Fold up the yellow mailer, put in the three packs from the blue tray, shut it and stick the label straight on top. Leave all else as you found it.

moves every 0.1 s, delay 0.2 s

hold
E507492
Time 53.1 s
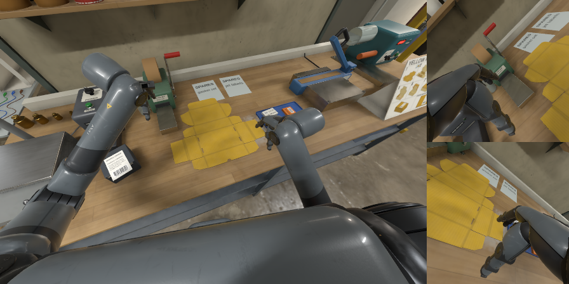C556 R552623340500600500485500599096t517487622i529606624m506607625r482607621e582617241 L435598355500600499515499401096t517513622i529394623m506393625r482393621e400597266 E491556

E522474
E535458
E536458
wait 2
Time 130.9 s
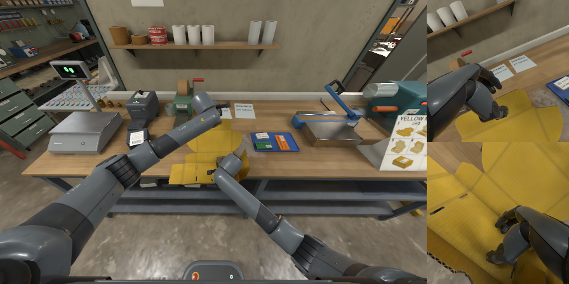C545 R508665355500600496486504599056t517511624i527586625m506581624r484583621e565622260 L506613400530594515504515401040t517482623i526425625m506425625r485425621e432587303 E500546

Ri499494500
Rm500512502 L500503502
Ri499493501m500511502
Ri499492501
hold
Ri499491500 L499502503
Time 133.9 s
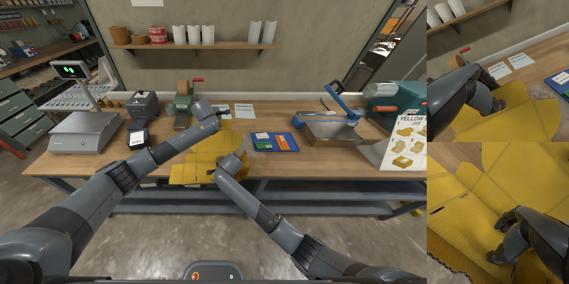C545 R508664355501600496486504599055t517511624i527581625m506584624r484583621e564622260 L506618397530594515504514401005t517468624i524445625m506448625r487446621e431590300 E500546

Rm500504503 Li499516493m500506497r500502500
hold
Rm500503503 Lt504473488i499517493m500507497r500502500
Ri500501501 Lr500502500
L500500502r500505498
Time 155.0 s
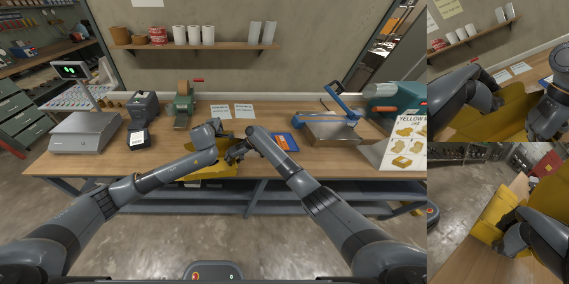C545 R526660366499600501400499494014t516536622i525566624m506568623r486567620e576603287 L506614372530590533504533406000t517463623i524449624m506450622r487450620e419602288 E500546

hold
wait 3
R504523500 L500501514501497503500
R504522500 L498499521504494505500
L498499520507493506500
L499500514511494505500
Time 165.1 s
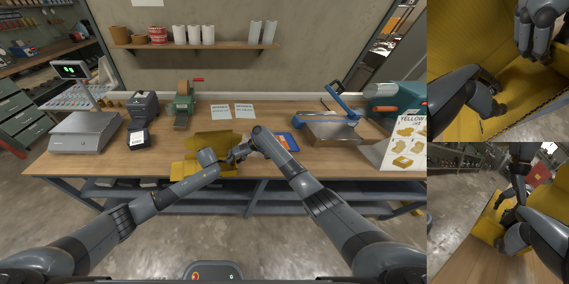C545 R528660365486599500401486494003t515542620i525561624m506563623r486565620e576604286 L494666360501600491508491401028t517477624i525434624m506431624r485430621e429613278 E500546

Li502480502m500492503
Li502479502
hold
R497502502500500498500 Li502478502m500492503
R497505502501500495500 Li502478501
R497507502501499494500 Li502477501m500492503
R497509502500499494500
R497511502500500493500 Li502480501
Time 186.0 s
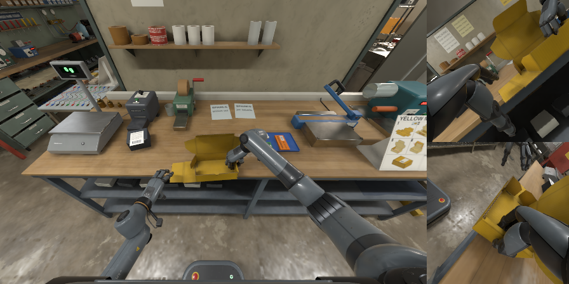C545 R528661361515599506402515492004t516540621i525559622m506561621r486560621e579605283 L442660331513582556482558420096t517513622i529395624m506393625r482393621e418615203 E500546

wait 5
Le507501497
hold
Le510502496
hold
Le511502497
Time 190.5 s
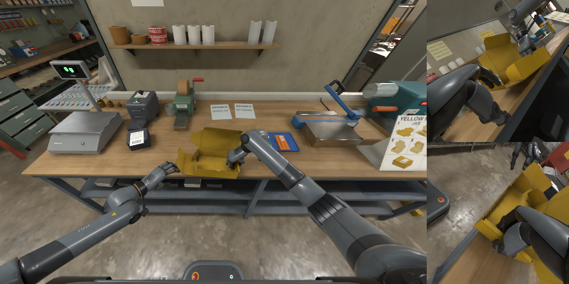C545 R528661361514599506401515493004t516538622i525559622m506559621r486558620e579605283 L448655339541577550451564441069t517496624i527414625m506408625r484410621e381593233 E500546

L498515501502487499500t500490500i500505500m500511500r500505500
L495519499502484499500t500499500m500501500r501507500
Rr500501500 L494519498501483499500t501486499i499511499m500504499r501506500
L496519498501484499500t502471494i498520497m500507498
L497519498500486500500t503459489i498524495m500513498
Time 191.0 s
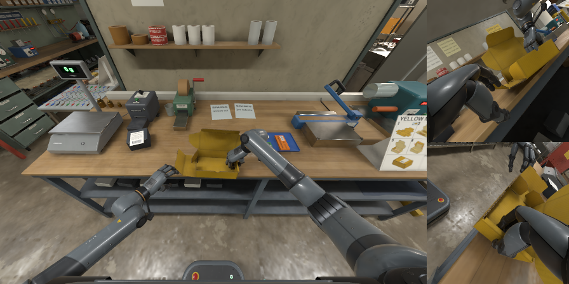C545 R528661361514599506401515493004t516538621i525559622m506559621r486558620e579605283 L448658338535575556460566437056t517490624i527418625m506417625r484414621e392605221 E500546

Rr500498500 L499518498499488501500t499507500i501493501m500501501
L501516495498489501500
L503509487495490502500m500492502
Rr500501500 L504500480492493501500
Rr500502500 L502490483489497497500m500499500
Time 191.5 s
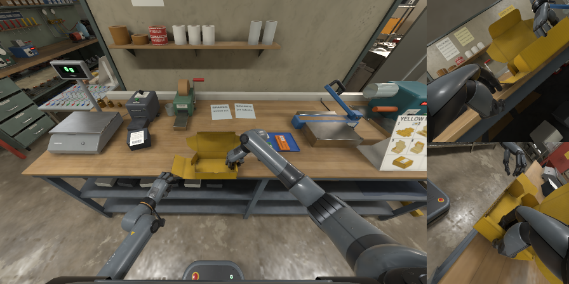C545 R528661361515599506401515493004t516540621i525560622m506560621r486559620e579606283 L445667336519575563479566428034t517475622i526426624m506423624r484420621e418617207 E500546

L501484492488501493500e510497490
Rr500498499 L501482499488503490500e494499499
Rr500496499 L501481502488505489500e481498505
L501481504488505488500e475498509
L502482504490505488500e475497510
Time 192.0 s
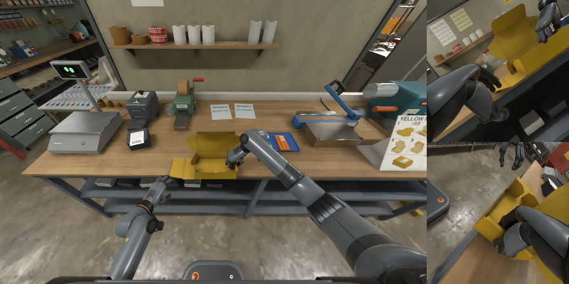C545 R528661361515599506401515493004t516540621i525560622m506560621r486560620e579605283 L447662327524584549486553416050t517486623i527420625m506419625r484420621e429617199 E500546

Rr500499500 L501489504494503493500e484498507
Rr500501500
L500500503499500500500
hold
Rr500497499
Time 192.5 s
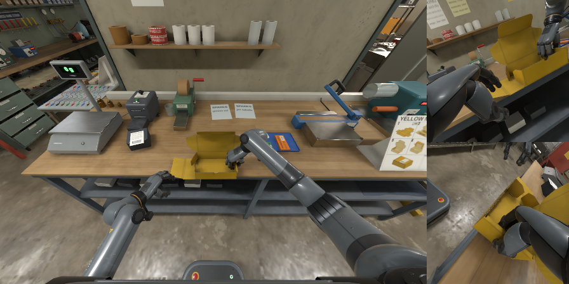C545 R528661361515599506401515493004t516540621i525560622m506560621r486559620e579605283 L447654327539585535488543411050t517486623i527420625m506419625r484420621e420616202 E500546

L501502506499500499500m500501500
R503517499 L504504522494502496500
R503518499 L507506539488504493500
L507507548485505492500
R503518499 L507507548485505492500
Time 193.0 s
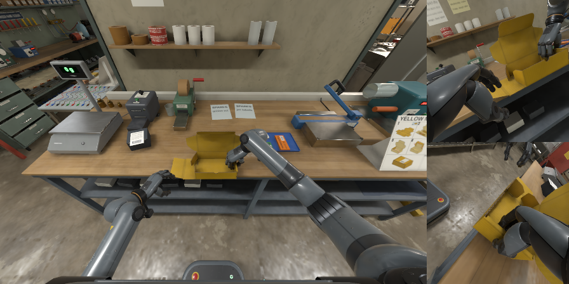C545 R528661361514599507401515493004t516540621i525560622m506560621r486559620e579606283 L448655331542585532488540409050t517486623i527420625m506420625r484420621e418617207 E500546

Rr500499500 L510508546485504492500
L514509543487504493500
L519511533492502495500
L525513520496500498500
Rr500501500 L530512509498498500500
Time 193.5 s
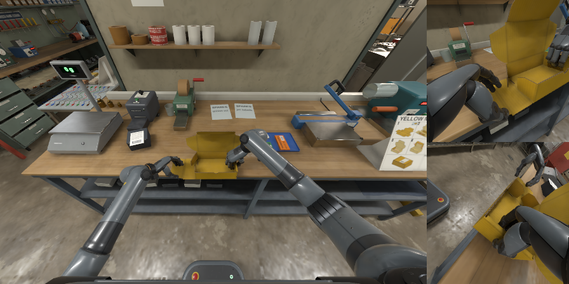C545 R528661361515599507401515493004t516540621i525560622m506560621r486559620e579606283 L453658351556583507484518403050t517486623i527420625m506420625r484420621e413621240 E500546

L531508504500496500500e525509498
L531506502500494500500
Rr500497499 L529504502500494501500
L527502504500495501500
L525501506500496500500e515503500
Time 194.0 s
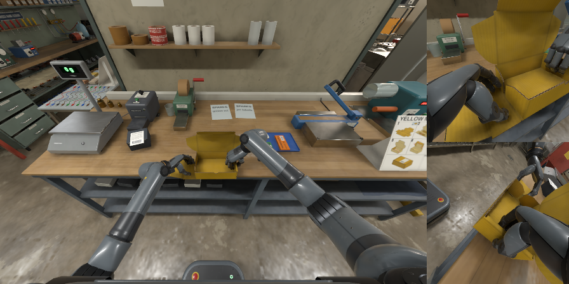C545 R528661361514599507401515493004t516540621i525560622m506560621r486560620e579606283 L469663358559581504489513402049t517486623i527421625m506420625r484420621e424624245 E500546

L526502506500496500500e508502503
L523502506500496500500e506501503
L515502505t502500501e505501502
Le502500501
L502503502
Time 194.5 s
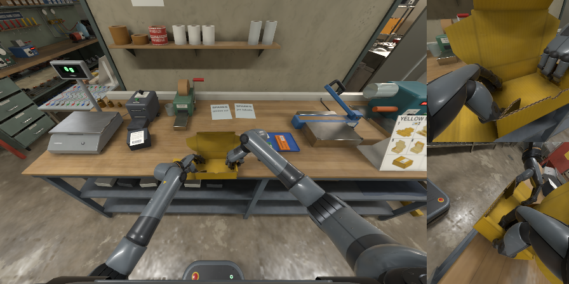C545 R528661361515599506401515493004t516540621i525560622m506560621r486559620e579605283 L482662359558581509497514401049t516486623i526421625m506420625r484420621e431626245 E500546

Lt501501500
hold
hold
Lt501502500
hold
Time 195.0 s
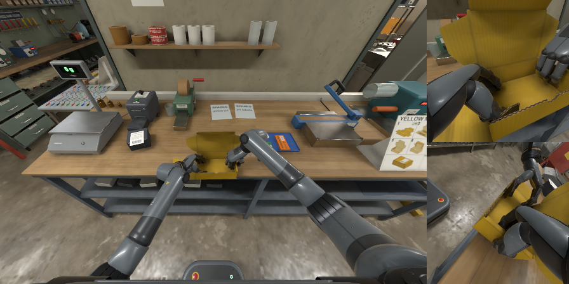C545 R528661361515599507401515492004t516540621i525560622m506560621r486559620e579605283 L483662359558581510497514401048t517485624i526421625m506420625r484420621e432626245 E500546

hold
L479500499500501500500t500508499i501494499m500495499r500496500
L458497495t500515499i501487499m500489500r499490500
L449491493500501500500t500522498i502481499m500485500r499485500
L452487493500502501500t500519499i502482500m500483500r499486500
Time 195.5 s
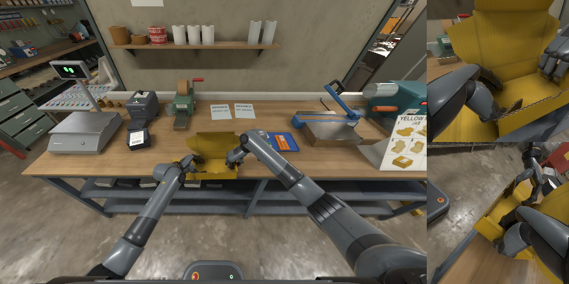C545 R527661361514599506401515492004t516540621i525560622m506560621r486559620e578605283 L477662358558581509496514401054t518489624i527418624m506418624r484418621e428625245 E500546

L459489489503501504500t500515498i501488500m500482499r499484500
L468493484506499507500t500507499m500488500r499490500
L479500480509498510500i500496499m500493500r499493500
L488507479511497512500r500496500
L493511479512497512500
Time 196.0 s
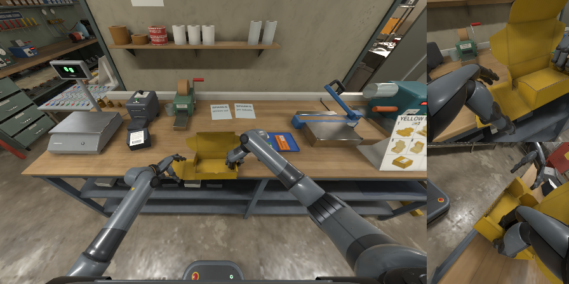C545 R528661361514599506401515492004t516540621i525560622m506560621r486559620e579606283 L456656351553584513494519402096t517512622i529397624m506395624r482397621e413621234 E500546

L494511479513497512500
L493511479512497513500
L493511479512497513500
L493512479513497512500
L493514479513497511500
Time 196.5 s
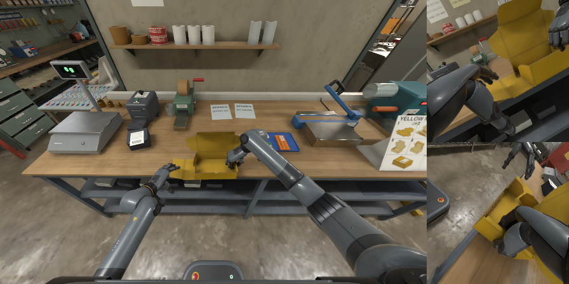C545 R528661361514599507401515492004t516540621i525560622m506560621r486559620e579605283 L449660338529588538493542409096t517513622i529394623m506393625r482393621e421621213 E500546

L493519480514497510500
L494524483515498508500
L495531488516500503500
L495534492516501500500
L496523497510501499500
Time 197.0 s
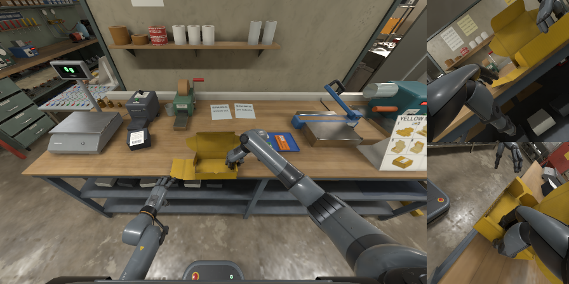C545 R528661361514599507401515492004t516540621i525560622m506560621r486559620e579606283 L445669327512577562487563424096t517513622i529394623m506393625r482393621e432617198 E500546

hold
hold
hold
hold
hold
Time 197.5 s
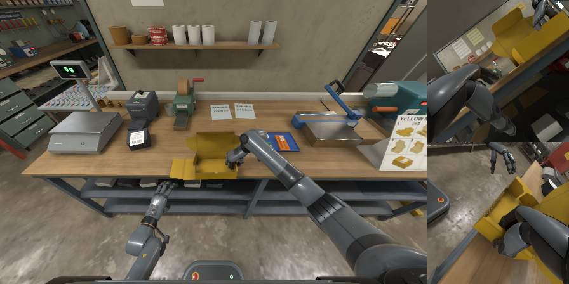C545 R528661361514599507401515492004t516540621i525560622m506560621r486559620e579606283 L444676325514569571487573432096t517513622i529394623m506393625r482393621e430617200 E500546

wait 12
L503524505503496500500
R504519499 L505542510506493499500
L504532521505495499500
L501513529502498500500
L499504521
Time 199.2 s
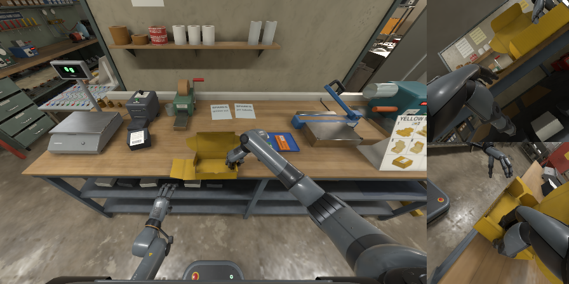C545 R528661361514599507401515492004t516540621i525560622m506560621r486559620e579606283 L444685326510565575491576435096t517513622i529394623m506393625r482393621e435621205 E500546

hold
hold
L501501503
hold
hold
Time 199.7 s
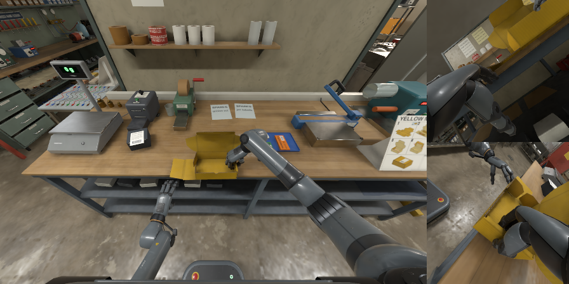C545 R528661361514599507401515492004t516540621i525560622m506560621r486559620e579606283 L444687334509564577492577437096t517513622i529394623m506393625r482393621e436624213 E500546

L501502503
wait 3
L500488503498502500500t499490502i499508502m500503500r500503500
L499475505497505500500t499488502i499513502m500509500r501509500
L498470506496508501500i499515501m500512500r501511500
L499469507496510501500t500494500i500505500m500512500r501511500
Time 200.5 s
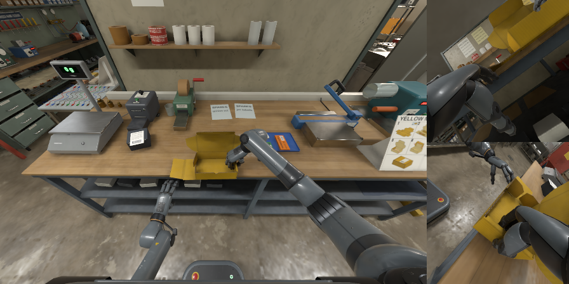C545 R528661361514599507401515492004t516540621i525560622m506560621r486559620e579606283 L444685334510564576492577436096t517512622i529395624m506393625r482393621e435623212 E500546

L500471509496513501500t500495500i500503500m500505500r500504500
L501473511496516502500t500496500i500501500m500505500r500504500
L502475513496517502500t500492501i500506500m500501500r500504500
L503477515495517501500t501484501i499510500m500504500
L504480516496517501500t501479500i499511500m500505500
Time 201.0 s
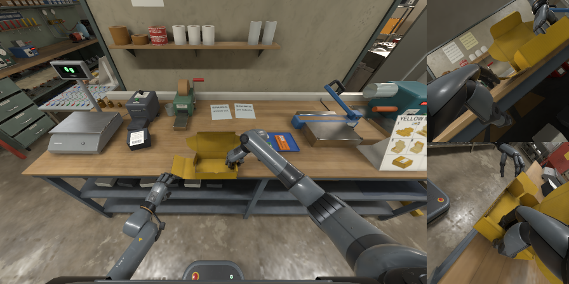C545 R528661361514599507401515492004t516540621i525560622m506560621r486559620e579606283 L444669336524570568476572434074t517498624i528408625m506408625r483406621e415618211 E500546

L506482517497517502500t500504499i501494500m500500499
L507482518497517502500i501489500m500498500
Rr500499500 L506483517497516502500i501485499m500496500
L503490513497509501500i501487498m500499500
L501497508498503500500i501489498
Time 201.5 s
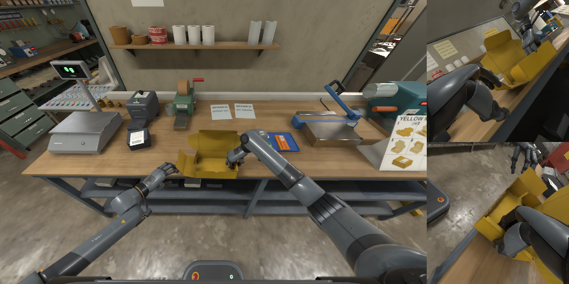C545 R528661361514599507401515493004t516540621i525560622m506560621r486558620e579606283 L447657342540575553454566441060t517490624i527417625m506411624r484410621e388602230 E500546

Rr500501500
hold
L502501504500501500500t500496500i500503500m500503500r500502500
Rr500499500 L506497509499507501500t500490500i499511501m500508500r501508500
L509493514498513503500t500487500i499516501m500512500r501511500
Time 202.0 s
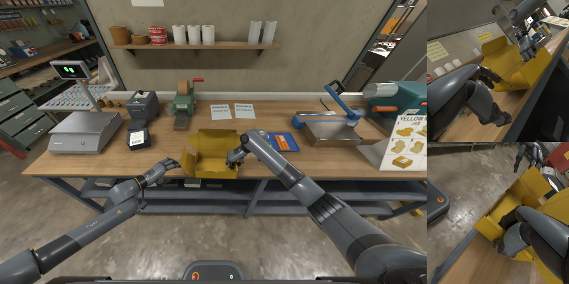C545 R528661361514599507401515493004t517540621i525560622m506560621r486559620e579605283 L448654344544576547448564444072t517496623i528405624m506410624r484410621e383596237 E500546

L511490517498516503500t500488500i499514500m500512500r501511500
L511491517497516503500t500490500i499512500m500512500r501512500
Rr500501500 L512490517497516503500t500491500i499510500m500510500r501511500
L513490516497516503500t501493499i500504500m500502500r501506500
L516492515498516503500t502479494i499511497m500506498r500504500
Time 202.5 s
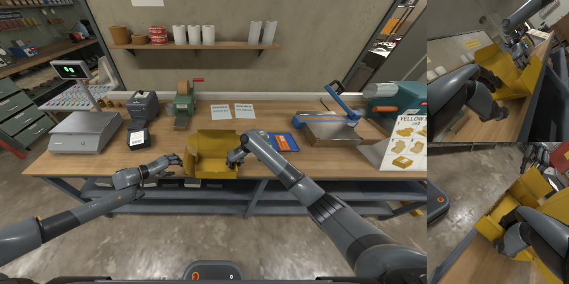C545 R528661361515599507401515493004t516540621i525560622m506560621r486559620e579606283 L452651348549579537436562454044t517483623i526423624m506423624r485421621e380586255 E500546

Rr500499500 L519494514498516504500t504465487i498519494m500511496
L522495513498516504500m500511497
L524496512498516503500t501485495i499509498
L525498512498516503500t498523508i501488504m500491504
Rr500501500 L525500512499516504500t498525508m500488505
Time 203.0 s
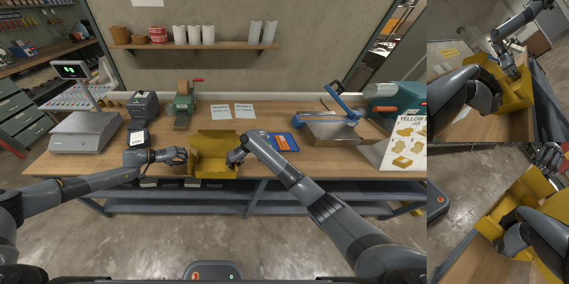C545 R528661361515599507401515493004t516540621i525560622m506560621r486559620e579606283 L461645355553583517420556476000t519452616i525443621m506439621r485431621e385578275 E500546

L526504511499515504500t499522506m500487504
L527508511499513504500m500495501
Rr500499499 L523514510500510506500i500497501m500501500
L517520509500506508500t500501500i500497500
Rr500497499 L508522509500502510500
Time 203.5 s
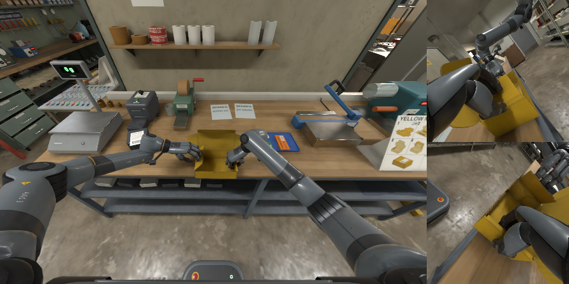C545 R528661361515599507401515493004t516540621i525560622m506560621r486560620e579606283 L475646358550587501414550499028t517475623i525432625m506429625r485431621e399578291 E500546

L501524508500500513500m500501500
L500527508500500515500i500501500r500502500
R502519499 L502528508500500516500t496502502i500504500m500503499r500505500
Rr500499500 L505528507500500517500t495504502i500505499
R503519499 L507529505500501517500t494505503i500505499m500504499
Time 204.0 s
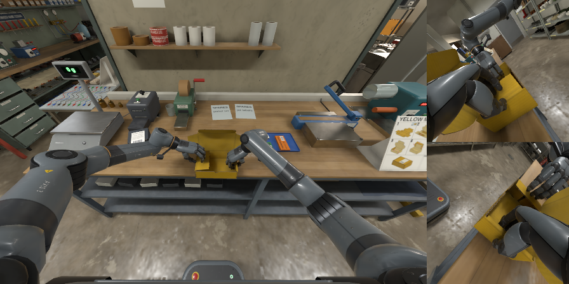C545 R529661362515599507401515493004t516540621i525560622m506560621r486558620e579606284 L477651362532595499405532504020t523466620i526429625m506429625r485431621e407575300 E500546

L508532505501501516500t493506504m500504499e518494511
R502505507499500500500r500501500 L502505508499500500500t493504503i500504499 B500500500
L501505508498500496500t493502503i500504499m500503499
Lt496498500i500504499r500495500
Rt505530483m500496498r500496499 L500506501t498499501i500502500m500502500r500502500
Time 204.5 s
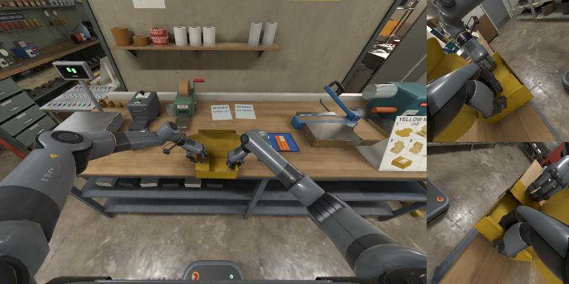C545 R528661362514599507401515494004t516540621i525561623m506561622r486559620e579606284 L477651363510599499401510505015t522465620i525435624m506433624r486436621e410566304 E500546

R499506499 L499506498501499500500t497503502i500500501m500501501
Lt498503502r500505500
Rt506531483m500497499r500499500 L499507500t499502501i500501500m500501500r500504500
Rr500501500 Lm500501500
R499507500 L499506500500500502500r500501500
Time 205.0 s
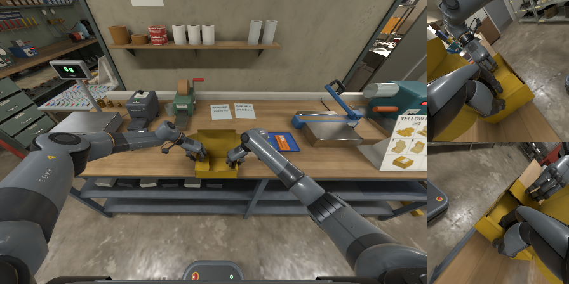C545 R528661362514599507401515494004t516540621i525561623m506561622r486559620e579605283 L476652363511599499401511504015t518467622i525437624m506435624r486437621e409566302 E500546

R499509500 L500505500500499508500t499507501i500495500m500496500r499494500
R499510500r500497499 L500503500501497513500t499515502i501488501m500489501r499486500
R499512500 L500502499501497515500t499518501i501484501m500488500r498482500
R499513500 L498500500501497513500i501487501m500487501
R500515499 L496500502501498507500m500490500r499492499
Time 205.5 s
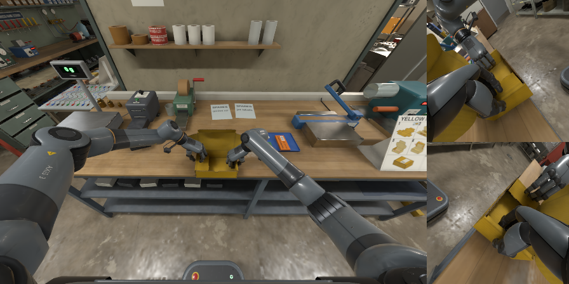C545 R529661362514599507401515494004t516540621i525561623m506561622r486560620e579605283 L476652363500600500400500503024t518473623i525432624m506431624r486434621e411562304 E500546

R500516499 L495502503500500501500t500503500i500498500m500492500
L494507503499500496500m500495500
L493510502499500492500m500501500
L492513502500500491500m500503500
L493514502500500490500
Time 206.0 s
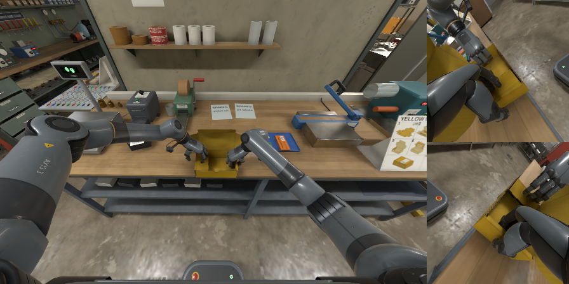C545 R529661363514599508401515494004t516540621i525560623m506560622r486559620e579605283 L474652363491600501400491500052t517486623i527419625m506416624r484420621e412558305 E500546

L495515502500500490500i500502499m500504500
L496514502499500491500i500503499m500505500
L497511503499500495500i500502500
hold
Li500502501m500503501
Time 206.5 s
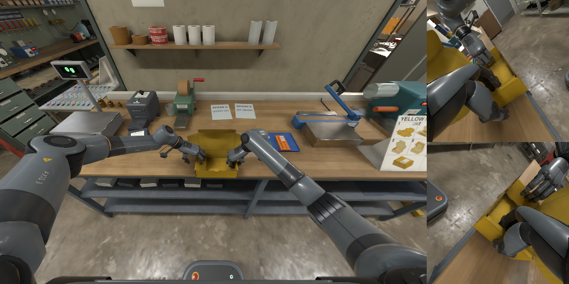C545 R529661363514599508401515494004t516540621i525560623m506560622r486559620e579605283 L473656363507600501400507500051t517486623i527419624m506418624r484420621e407568301 E500546

L498505502500500500500
hold
hold
L500508505499500502500t500499500m500503500r500501500
L502511507499501503500t500493500i500501500m500501500r501506500
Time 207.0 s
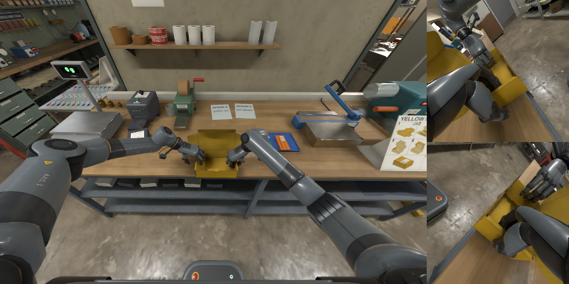C545 R528661363514599508401515494004t516540621i525560623m506560622r486559620e578605283 L472657362511599501401511500050t517486623i527420625m506420625r484420621e407569300 E500546

L502512509500501503500r501508500
L502511509500500504500i500504499m500503499r501506500
L502511506500499506500r500501500
L503510504500499507500t500497499i500505499m500505499
L501507504499500505500t500497499i500504500r500501500
